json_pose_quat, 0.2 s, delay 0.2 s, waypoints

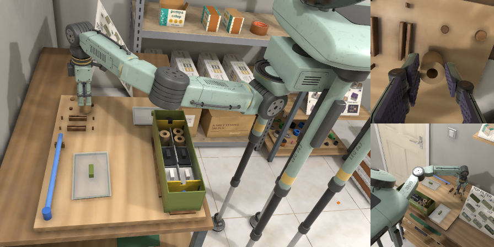R 815 -193 88, 1 -1 -100, 15 -99 1, 34. Base. Camera 730 754 779, -24 -74 -63, -97 18 16
{"arm": {"position": [0.815, -0.193, 0.088], "rotation": [0.003, 0.997, 0.077, 0.003], "gripper": 0.034}, "base": [0.000, 0.000, 0.000]}

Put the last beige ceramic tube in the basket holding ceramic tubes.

{"arm": {"position": [0.771, -0.155, 0.141], "rotation": [0.004, 0.997, 0.073, 0.001], "gripper": 0.000}}
